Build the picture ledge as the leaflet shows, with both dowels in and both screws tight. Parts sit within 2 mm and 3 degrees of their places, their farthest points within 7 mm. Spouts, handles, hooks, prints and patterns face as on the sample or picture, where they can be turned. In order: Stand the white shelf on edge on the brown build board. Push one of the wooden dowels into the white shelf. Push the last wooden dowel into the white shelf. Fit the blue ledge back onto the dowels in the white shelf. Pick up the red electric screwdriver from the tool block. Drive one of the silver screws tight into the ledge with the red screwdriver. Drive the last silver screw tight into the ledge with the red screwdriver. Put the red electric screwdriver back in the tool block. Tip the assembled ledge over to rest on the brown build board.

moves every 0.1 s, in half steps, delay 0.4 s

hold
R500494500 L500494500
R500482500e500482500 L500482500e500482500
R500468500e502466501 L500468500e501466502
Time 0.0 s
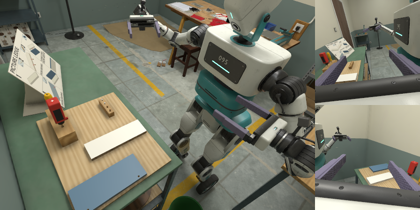C545 R495601465517507402402506483128e546638542 L573608361437507577577503563128e660658334

R500466500e502464499 L500466500e501464504
R500476500e501476498 L500476500e501476502
Re500490500
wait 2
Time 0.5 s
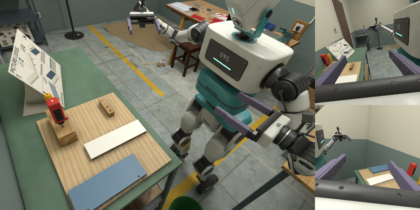C545 R495596465517507402402506483128e546634542 L573603361437507577577503563128e660654334

hold
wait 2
B501500502
B502500505
B503500508
B504500509
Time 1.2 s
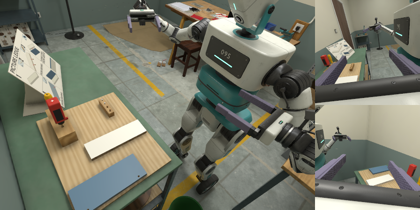C545 R495594465517507402402506483128e546631542 L573601361437507577577503563128e661651334

B505500511
B505500512
B506500514
B506500515
B507500516
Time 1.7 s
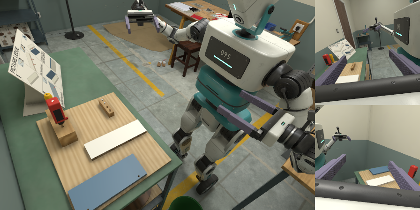C545 R494594461520507402402506481128e542631540 L573601359435507575576503565128e662651334

B507500517
B507500517
B507500517
B507500517
B507500516
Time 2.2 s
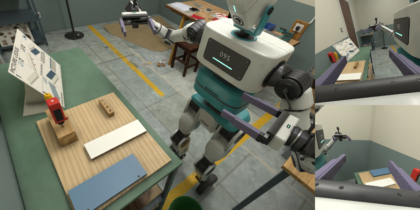C545 R489594453525507403403506475128e534631534 L575601355431507572572503569128e664651336

B506500515
B506501514
B505501512
B504500510
B504499509
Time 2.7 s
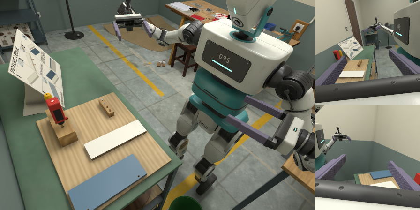C545 R485594443531507405405506469128e524631527 L577601351426507567567503574128e667651337

B503500507
B502500504
B501500502
hold
hold
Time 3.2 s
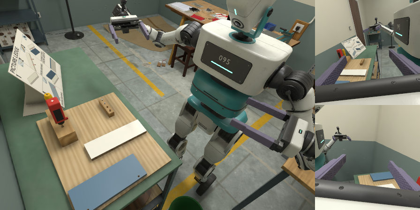C545 R483594436535507407406506465128e518631522 L578601348423507564564503577128e669651338

hold
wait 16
B500500504
B500500516
B500500531
R501500498 B500500545
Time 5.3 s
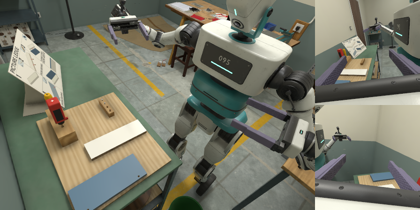C545 R483594435536507407407506465128e517631521 L578601348423507564564503577128e670651338

L502500499 B500500557
R501500498 B500500565
R501500498 B500500570
R501500498 B500500570
B500500568
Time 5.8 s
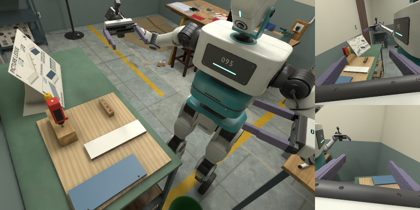C545 R482594423545507411411506455128e509631513 L587601346417507555555503583128e677651344

B500500561
B500500551
B500500538
R499500502 B500500524
hold
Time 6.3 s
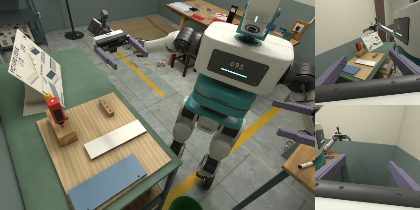C545 R488594392567507426426506433128e490631487 L609601345405507532532503595128e695651366

R497500503 L498500501
hold
L498500499
hold
hold
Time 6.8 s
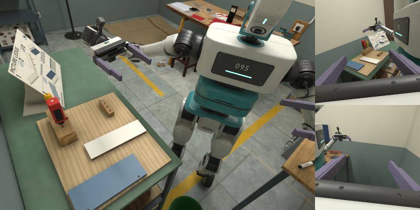C545 R492594381574507433433506426128e484631472 L617601346403507522522503597128e702651379

hold
R498506499502504501500 L496502499498500501500
R499514498504508499487 L490506497493502502460
R495524494508514500500 L481512494489502503460
R495536490513518500500 L473516492484502504460
R493546490516524501500 L465520490479504506500
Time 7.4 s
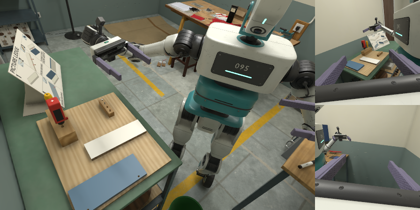C545 R491594381574507433432506427128e484631473 L616601346403507522522503597128e702651378

R491554489516528501500 L460524488475504507460
R491556489518530501500 L458526488475504507460
R491556489519532499500 L460526486475504507462
R491556489519532499500e543502538 L460526486475504507500
R490558491518530501500 L458526488475504507500
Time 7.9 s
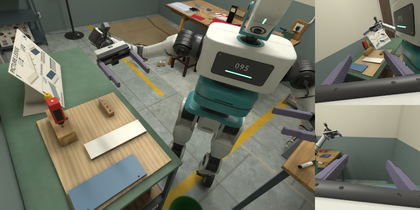C545 R490603379561515422421513440115e490634477 L609605344403506524525518595088e698653376

R488558492518530501500 L458526488475504507500
R488556492519530499500 L460526486476504505500
R490558493521530500500 L460526486476504505500
R487558494520530502500 L460526486473504507500
R481558494518530501500 L458524488473504507500
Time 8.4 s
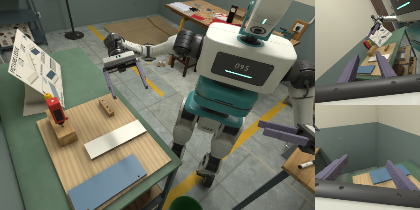C545 R487619376536530412407521469115e502636486 L598612340404505527527542587050e688658373

R473560494519530499500e516510503 L458526488475504507500
R465564492519530499500 L458526486475504507500
R457566490518532501500 L458526486475504507500
R457570490520532502500 L460526486475504507500
R460570488520530502500 L460526486475504507500
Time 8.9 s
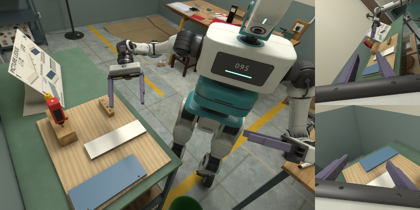C545 R483635374511546412403524500115e510634493 L586619337405505530527564572050e679661369

R465570486519530499500 L458526486475504507500
R471570485519532499500 L458526488476504505500
R481568486520532502500 L460526488476504505500
R489562486520532502500 L460526486475504507500
R495554490518532501500 L458526486475504507500
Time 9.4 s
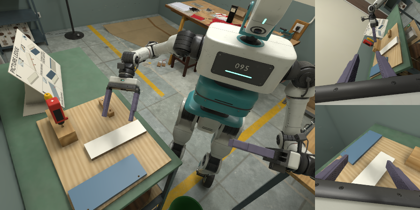C545 R472653371486561422407521532115e507634492 L575626333406506534524581554050e670663366

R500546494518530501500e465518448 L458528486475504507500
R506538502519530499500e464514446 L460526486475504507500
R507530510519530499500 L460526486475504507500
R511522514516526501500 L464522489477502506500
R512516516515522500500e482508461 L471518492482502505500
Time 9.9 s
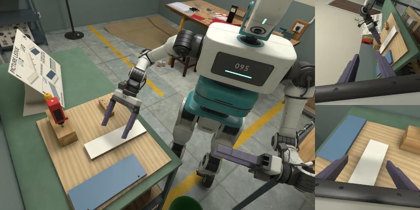C545 R469670367466573441421512560115e500641481 L564634329407508536520593532050e662662363

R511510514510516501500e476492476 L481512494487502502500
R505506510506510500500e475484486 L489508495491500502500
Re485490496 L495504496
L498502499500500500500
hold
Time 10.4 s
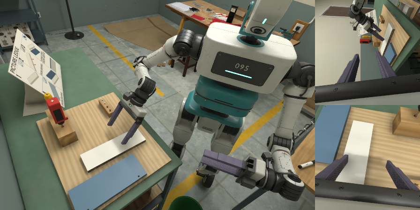C545 R472677370454580462438501579115e494645467 L554639327408509538515598512050e654661360

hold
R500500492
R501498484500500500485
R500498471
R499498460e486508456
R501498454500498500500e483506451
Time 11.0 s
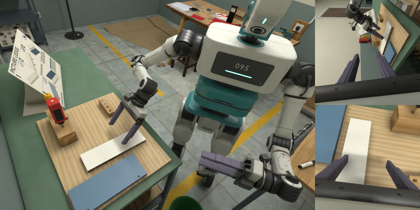C545 R472678371453581465441500581115e490643466 L553640326408510538514599509050e653661359

R500498456e486504454
R501498467e491504466
R502498478e496502478
R501500490
hold
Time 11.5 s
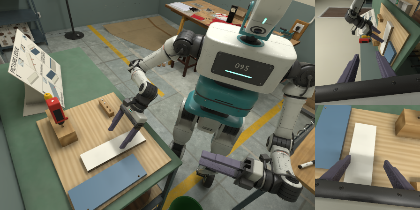C545 R472677363453581465440500580100e487645456 L553640326408510538515598509050e653661359

R500500500 L500500500
hold
hold
R498504499
R499510498e494494505
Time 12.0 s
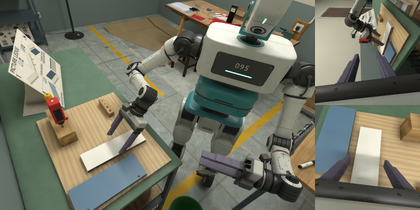C545 R472677357453581465440500580100e486646450 L553640326408510538514598509050e653661359

R497518497e490488505
R493524496e486484506
R493528496e486484506
R493526496500500500460e486484504
R495520496500500500460e489486503
R497514497500500500460e491490502
hold
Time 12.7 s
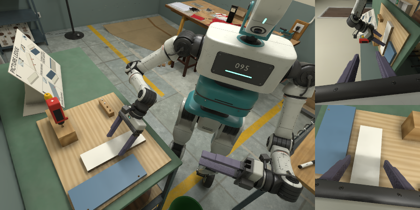C545 R472681357453581465440500580100e484644451 L553640326408510538514598509050e653661359

R500502500
R500500500500500500460
R500500500500500500490
R500500500500500500490
R500500500500500500490
